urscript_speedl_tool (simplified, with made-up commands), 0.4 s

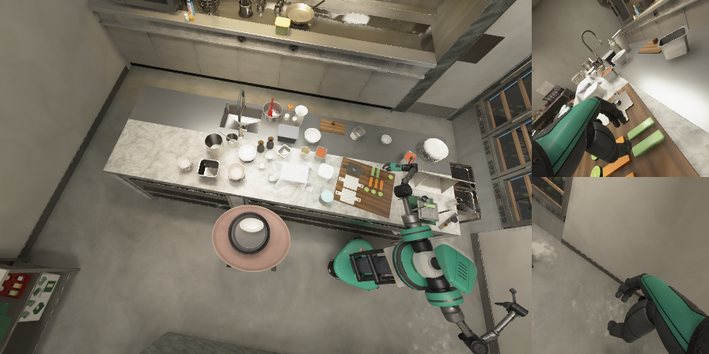R 1698 1651 -252, -1 100 0, 98 1 -20, 43, tips 15 18 124, 24 76 125, 6 76 125, -10 41 66, -21 39 60. L 1186 1783 815, -18 98 6, 91 19 -38, 32, tips 15 -23 125, 23 -70 126, 6 -70 126, -10 -40 66, -21 -39 60. Base. Camera 1925, 5 93 37, 100 -5 0

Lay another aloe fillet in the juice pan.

right: speedl(in_tool([0.000, 0.000, 0.000, 0.00, 0.00, 0.00]), a=5)
right: rq_move(141)
right: set_thumb([0.000, 0.000, 0.000])
right: set_index([0.000, 0.000, 0.000])
right: set_middle([0.000, 0.000, 0.000])
right: set_ring([0.000, 0.000, 0.000])
right: set_little([0.000, 0.000, 0.000])
left: speedl(in_tool([0.007, -0.015, 0.043, 0.01, -0.02, -0.08]), a=5)
left: rq_move(171)
left: set_thumb([0.000, 0.000, 0.000])
left: set_index([0.000, 0.000, 0.000])
left: set_middle([0.000, 0.000, 0.000])
left: set_ring([0.000, 0.000, 0.000])
left: set_little([0.000, 0.000, 0.000])
set_base([0.000, 0.000, 0.000])
